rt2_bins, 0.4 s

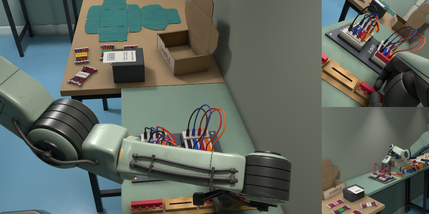R 685 -124 22, 0 0 -100, 0 100 0, 0, tips 22 44 129, 24 68 131, 8 52 90, -13 48 80. Base. Camera 516 -525 633, 8 77 -64, 100 -9 1

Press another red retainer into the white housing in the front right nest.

0 128 128 128 128 128 128 255 129 134 125 129 126 126 129 128 125 129 128 125 128 128 128
